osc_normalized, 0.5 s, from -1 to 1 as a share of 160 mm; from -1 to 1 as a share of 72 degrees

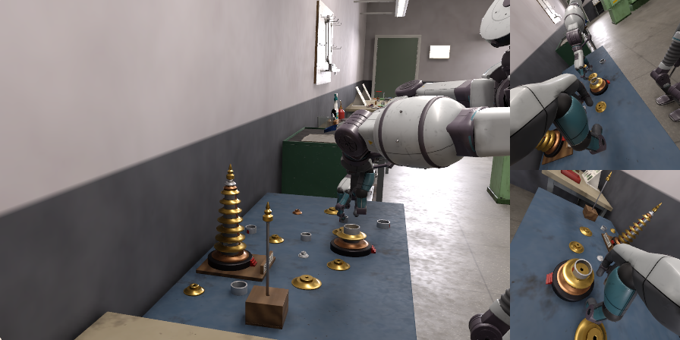R 559 -90 100, 1 3 -100, 52 86 3, 37, tips 22 19 143, 23 97 144, 9 54 92. L 506 310 243, 0 -3 -100, -11 99 -3, 30, tips 24 -23 134, 24 -93 136, 9 -55 93. Base. Camera 452 1531 603, 26 -94 -21, -96 -27 1

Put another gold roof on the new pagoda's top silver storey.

[0.096, -0.508, -0.261, -0.003, 0.001, -0.347, 0.38, 0.000, 0.000, 0.000, 0.000, 0.000, 0.000, 0.000, 0.000, 0.000, 0.000, 0.000, 0.000, 0.000, 0.000, 0.000, 0.49, 0.000, 0.000, 0.000, 0.000, 0.000, 0.000, 0.000, 0.000, 0.000, 0.000, 0.000, 0.000]
